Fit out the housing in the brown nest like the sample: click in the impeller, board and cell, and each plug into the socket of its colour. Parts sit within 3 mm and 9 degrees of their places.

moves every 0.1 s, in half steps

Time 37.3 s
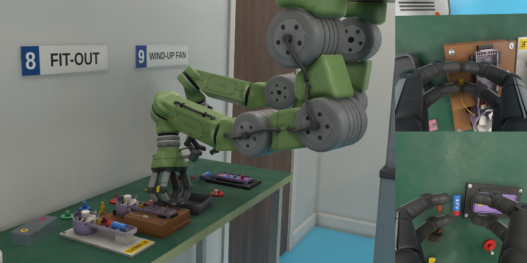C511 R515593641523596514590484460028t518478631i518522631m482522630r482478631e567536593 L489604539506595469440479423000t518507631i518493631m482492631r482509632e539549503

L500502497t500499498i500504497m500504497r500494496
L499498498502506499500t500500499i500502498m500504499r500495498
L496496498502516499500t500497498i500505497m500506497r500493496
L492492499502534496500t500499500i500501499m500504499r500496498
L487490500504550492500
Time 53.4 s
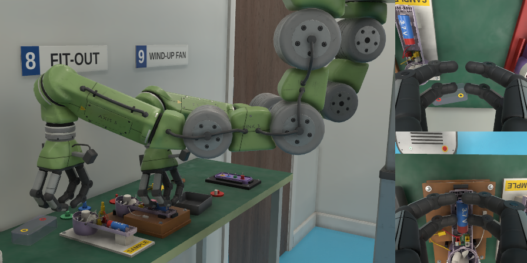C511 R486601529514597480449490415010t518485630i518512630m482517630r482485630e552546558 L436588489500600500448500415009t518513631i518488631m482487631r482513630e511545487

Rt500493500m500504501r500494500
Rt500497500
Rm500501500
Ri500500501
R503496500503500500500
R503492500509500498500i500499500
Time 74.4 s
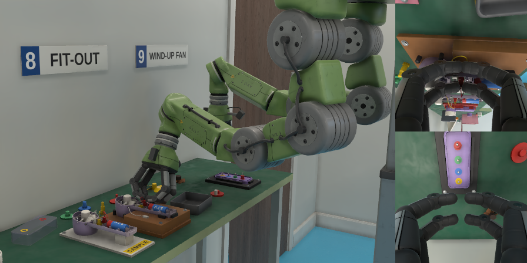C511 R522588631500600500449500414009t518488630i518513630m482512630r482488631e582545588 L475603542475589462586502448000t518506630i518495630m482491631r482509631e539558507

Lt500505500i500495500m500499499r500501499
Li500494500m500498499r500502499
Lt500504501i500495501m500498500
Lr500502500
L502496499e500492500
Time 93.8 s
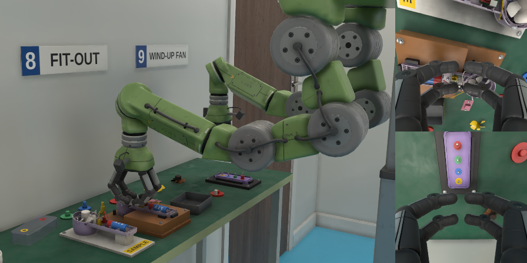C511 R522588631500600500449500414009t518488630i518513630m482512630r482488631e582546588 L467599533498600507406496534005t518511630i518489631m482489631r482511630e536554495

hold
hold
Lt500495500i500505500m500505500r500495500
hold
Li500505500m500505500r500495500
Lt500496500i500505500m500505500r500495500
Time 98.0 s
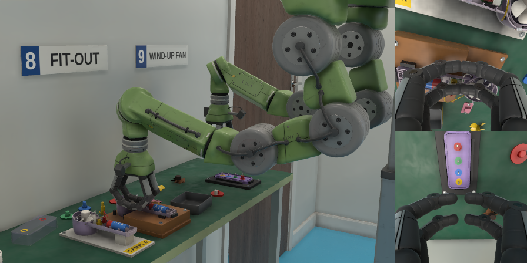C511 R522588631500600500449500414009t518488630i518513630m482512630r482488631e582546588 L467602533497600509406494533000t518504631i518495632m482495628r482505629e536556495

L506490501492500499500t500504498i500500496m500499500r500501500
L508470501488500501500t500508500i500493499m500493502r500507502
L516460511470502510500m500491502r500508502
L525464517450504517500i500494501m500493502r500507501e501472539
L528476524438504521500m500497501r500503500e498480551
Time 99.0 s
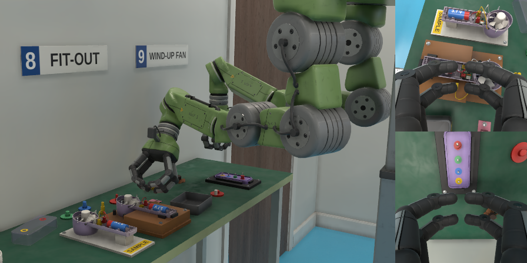C511 R522588631500600500449500414009t518488630i518513630m482512630r482488631e582545588 L475593539474578443408499540008t518512631i518488631m482487631r482513630e537545514

L520524513472504513500
L509522506
L504514499
hold
L500500497
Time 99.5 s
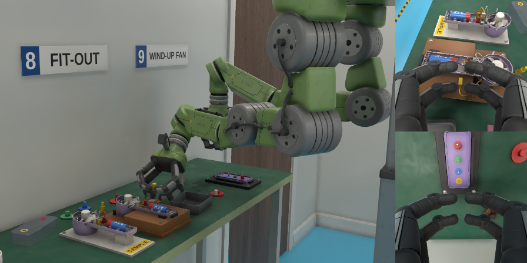C511 R522588631500600500449500414009t518488630i518513630m482512630r482488631e582545588 L478598542468565432409500542009t518512631i518488631m482487631r482513630e537547518

hold
hold
hold
L500506493500502500500
L497510490500506500500
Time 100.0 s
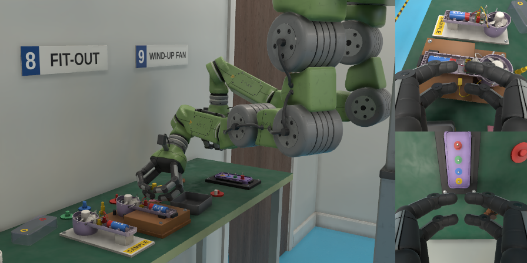C511 R522588632500600500449500414009t518488630i518513630m482512630r482488631e582545588 L477599541467565432410500543009t518512631i518488631m482487631r482513630e537547518

L498512491
L501510494
L502510496
L502508499
L500504500
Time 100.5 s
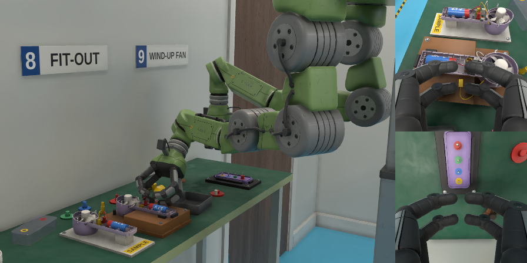C511 R522588631500600500449500414009t518488630i518513630m482512630r482488631e582545588 L477601541466566433411500545009t518512631i518488631m482487631r482513630e538550517

hold
hold
hold
Lt500494500i500505500m500505500r500495500
hold
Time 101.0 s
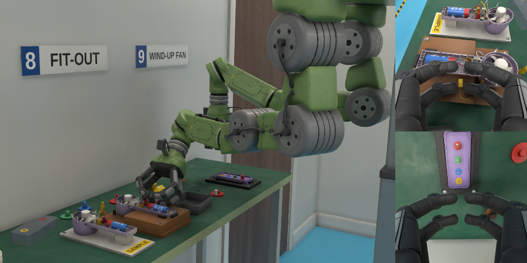C511 R522588631500600500449500414009t518488630i518513630m482512630r482488631e582545588 L477601541466566433411500545004t518510631i518489631m482489631r482511630e538550517

Li500505500m500505500
Lt500496500i500505500m500505500r500495500
Lt500496500i500505500m500501500r500500499
Lt500496499i500506499r500500499
Lt500495499i500507499m500500499r500500499
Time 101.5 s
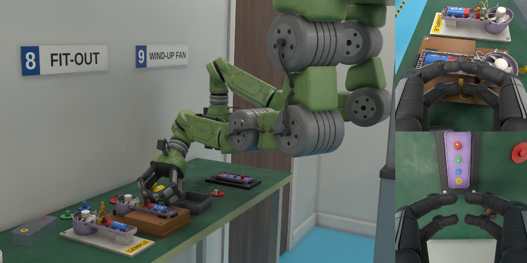C511 R522588631500600500449500414009t518488630i518513630m482512630r482488631e582545588 L477601541466566433411500545000t518505632i518493632m482491631r482509631e538550517

L500494497t500498498i500504497m500504498r500496499
L500490497t500496496i500507495m500507496r500493497
L500488497t500495496i500508494m500508496r500492497
L502492499t500494496i500509494m500509495r500491495
Li500509494m500510495
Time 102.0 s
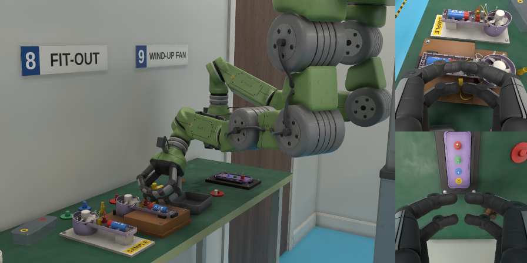C511 R522588631500600500449500414009t518488630i518513630m482512630r482488631e582545588 L477599540466566433411500545000t518505631i518494631m482491631r482509631e538549517

L502498499t500494496i500510494m500511494r500490494
Lt500498498i500504497m500505497r500495497
hold
hold
L499492496506502498500t500498498i500503497
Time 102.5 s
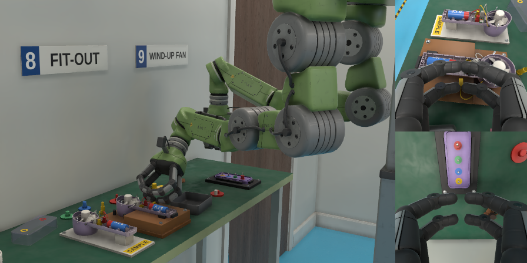C511 R522588631500600500449500414009t518488630i518513630m482512630r482488631e582545588 L477599540466566433411500545000t518506631i518494631m482491631r482509631e538549517

L495486494512502493500
L492480486529502486500i500503498
L487478480546502481500t500499499
L485482476558504477500
L485486476561506475500
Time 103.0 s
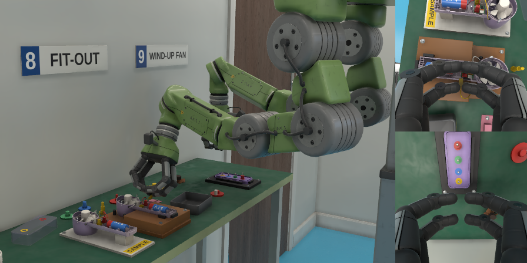C511 R522588631500600500449500414009t518488630i518513630m482512630r482488631e582545588 L474596537476589462412497547000t518506630i518493630m482491631r482509631e540550506

L485492476561508475500
L486496478561508475500
L486504478560510473500
L485510479560510473500
L485514479561512472500
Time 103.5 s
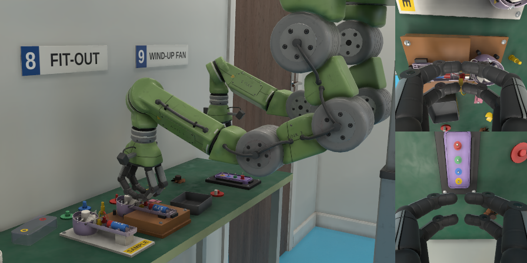C511 R522588631500600500449500414009t518488630i518513630m482512630r482488631e582545588 L471597534498599515414491551000t518506630i518494630m482491631r482509631e540556494

L483516480560512473500i500503498
L487514485549510479500t500499499
L493514490535506484500
L499510496518504491500
L503506500
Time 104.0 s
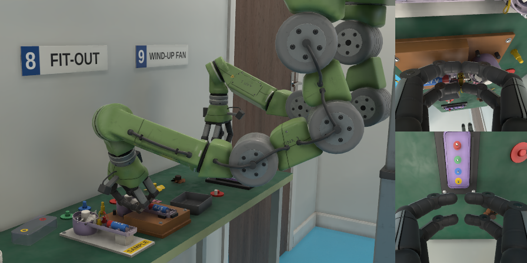C511 R522588631500600500449500414009t518488630i518513630m482512630r482488631e582545588 L469600531514588545416486553000t518507630i518494630m482491631r482509631e535560489

L504500502501500502500
hold
hold
hold
L500500500
L500502500i500502498
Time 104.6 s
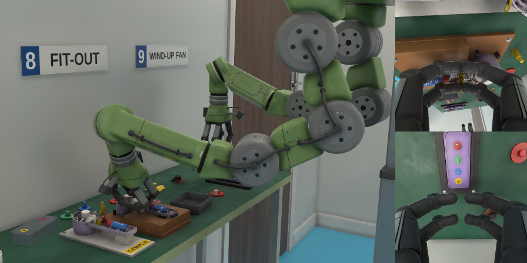C511 R522588631500600500449500414009t518488630i518513630m482512630r482488631e582545588 L469600532513588545416486553000t518507630i518494630m482491631r482509631e535560489

L501504502
L501506502i500502499
L502504503
L502504503
L504502502
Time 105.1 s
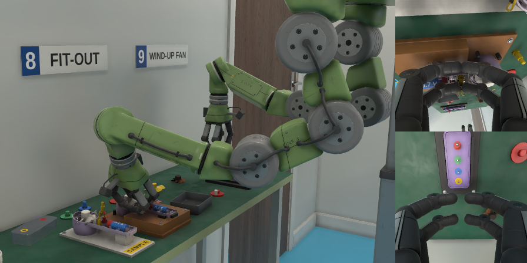C511 R522588631500600500449500414009t518488630i518513630m482512630r482488631e582545588 L469602533513588545416486553000t518506630i518493630m482491631r482509631e535561489

L504502502
L504500502t500494496i500510494m500512493r500488493
Lt500489492i500517488m500519487r500482487
L504500499t500487491i500519486m500522484r500479484
Li500519487r500479485
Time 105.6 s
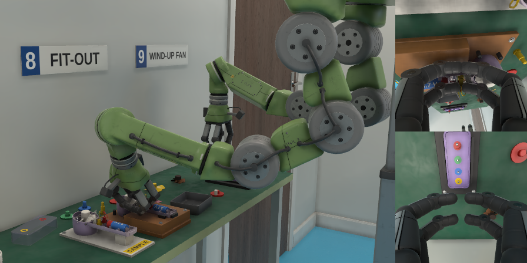C511 R522588631500600500449500414009t518488630i518513630m482512630r482488631e582545588 L469602533513588545416486553000t518505629i518495629m482492631r482509631e535561489

L503502498t500487492
L502502499i500519487
L502502499
L499502498i500520487
hold
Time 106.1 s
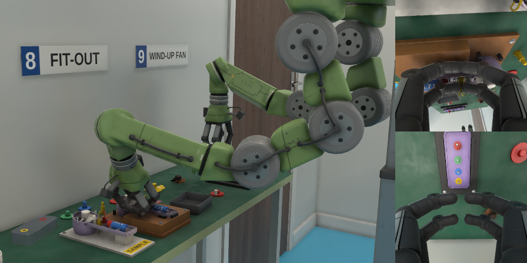C511 R522588631500600500449500414009t518488630i518513630m482512630r482488631e582545588 L469603533513588545416486553000t518504630i518495630m482492631r482509631e535561489

L502502499
Lt500487491i500520486
hold
Lm500521485
Lt500491494i500514491m500516489r500483489
Lt500500498i500503497m500506495r500493495
Lt500505500i500495500m500498499r500501499
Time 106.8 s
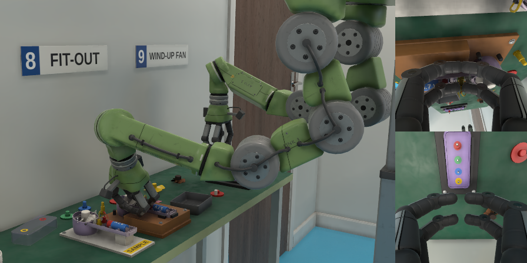C511 R522588631500600500449500414009t518488630i518513630m482512630r482488631e582545588 L469603533513588545416486552000t518505630i518495630m482492631r482509631e535561489

Lt500506500m500497499r500502499
Lt500504501i500495501
L503498500
L500494500
L500492500498500501500r500501501
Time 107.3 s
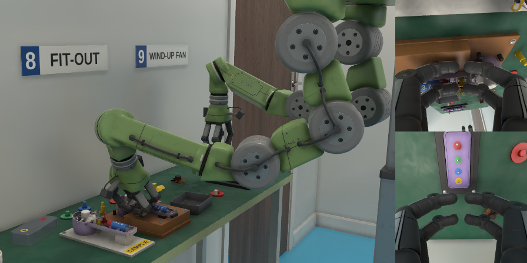C511 R522588631500600500449500414009t518488630i518513630m482512630r482488631e582545588 L469603533513588545416486553005t518511631i518489630m482489630r482511630e535561489

L502486499486498505500
L503484500471496511500
L503484500460494517500
L504486502457494519500
L503488500460494517500
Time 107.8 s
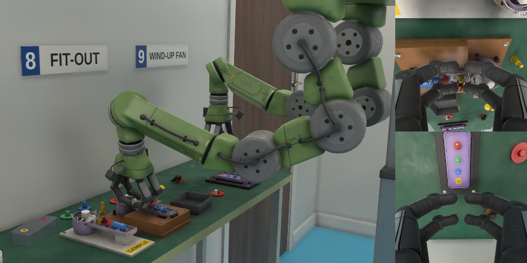C511 R522588631500600500449500414009t518488630i518513630m482512630r482488631e582545588 L469600532502597522415490552006t518511631i518489631m482489630r482511631e537558492

L503492500470496513500
L500496500483498507500
L500498500
hold
hold
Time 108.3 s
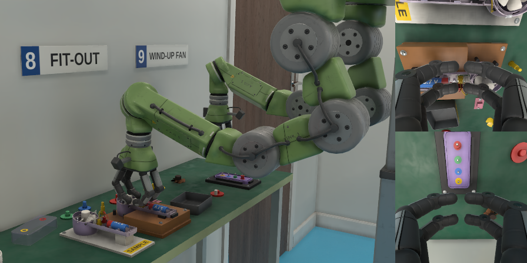C511 R522588631500600500449500414009t518488630i518513630m482512630r482488631e582545588 L469599532496600508415492552006t518511631i518489631m482489630r482511631e538557494

Lt500497500i500503500m500502500r500497500
Lt500495500i500505500m500505500r500495500
Lt500495500r500495500
Lt500496500i500505500m500505500r500495500
Lt500499499i500503499m500502499r500497499
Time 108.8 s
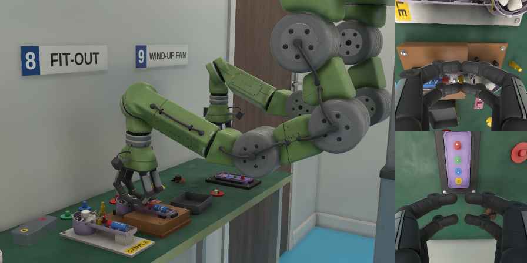C511 R522588631500600500449500414009t518488630i518513630m482512630r482488631e582545588 L469599532496600508415492552000t518506631i518493631m482493631r482507631e538557494

L502502499t500498498i500505497m500504498r500495497
L503504498r500496497
L503508498t500495497i500508496m500507496r500493496
L503512498t500489493i500516490m500516490r500484490
L502518499t500484488i500523482m500522483r500478482
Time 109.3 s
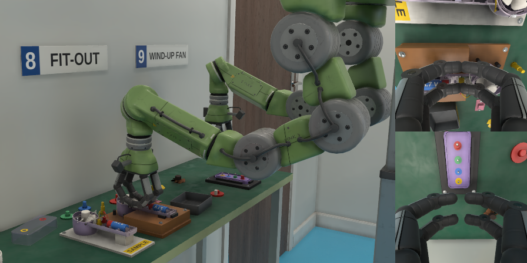C511 R522588631500600500449500414009t518488630i518513630m482512630r482488631e582545588 L469601532496600508415492552000t518505630i518495630m482495630r482505630e538558494

L502522499r500478482
L503526498i500523482m500522484r500478483
L503532498499500498500m500521485
L503534498m500521486r500478485
L505536496m500521487r500478486
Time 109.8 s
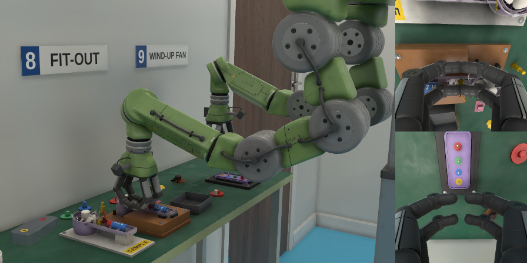C511 R522588631500600500449500414009t518488630i518513630m482512630r482488631e582545588 L469602532495599510415491552000t518505630i518495630m482495626r482505627e538559494

Lm500521488
hold
hold
L505524496t500487490i500520484m500518490r500480489
L505512496t500496496i500509493m500508498r500491497
L505492496t500506499i500495499m500495503r500504502
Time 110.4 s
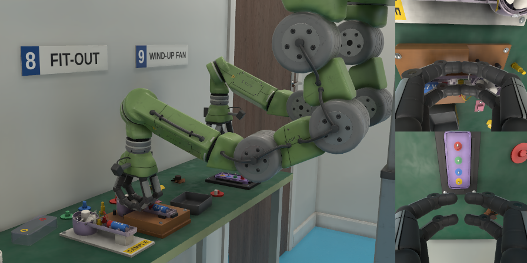C511 R522588631500600500449500414009t518488630i518513630m482512630r482488631e582545588 L469602532496599510415492552000t518506630i518495630m482495627r482506627e538559494

L507472500t500510501i500490501m500490504r500509504
L511454512494500499500m500488503r500511503
L519446523492500499500m500492502
L524444532490500497500m500497501r500503501
L523448535490500497500
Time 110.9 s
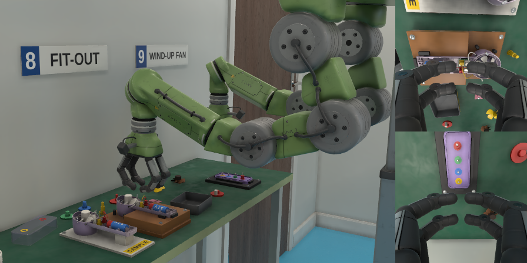C511 R522588631500600500449500414009t518488630i518513630m482512630r482488631e582545588 L472591537498600504415496552013t518515631i518486631m482484630r482516631e537553496

L518458531492500496500r500499500
L514472522495500496500
L507486510
L504494502
L503498498
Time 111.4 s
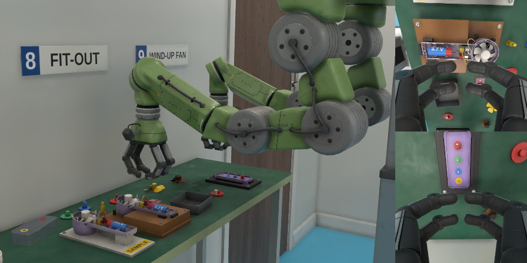C511 R522588631500600500449500414009t518488630i518513630m482512630r482488631e582545588 L475586541500600500415500552014t518515631i518485631m482485631r482515631e536547499

hold
hold
hold
hold
hold
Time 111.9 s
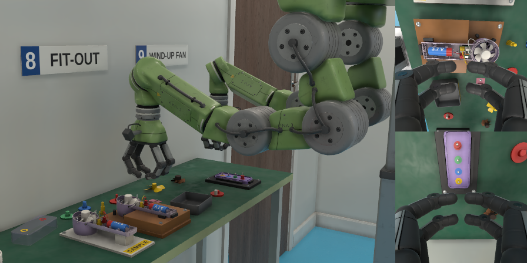C511 R522588631500600500449500414009t518488630i518513630m482512630r482488631e582545588 L475586541500600500415500552014t518515631i518485631m482485631r482515631e536547499

hold
hold
hold
hold
hold
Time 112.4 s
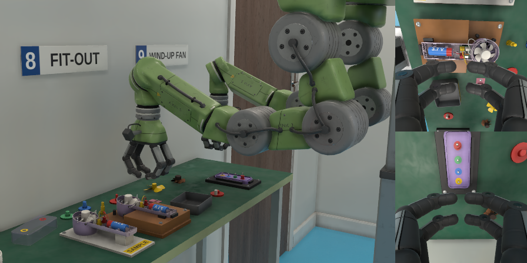C511 R522588631500600500449500414009t518488630i518513630m482512630r482488631e582545588 L475586541500600500415500552014t518515631i518485631m482485631r482515631e536547499

done
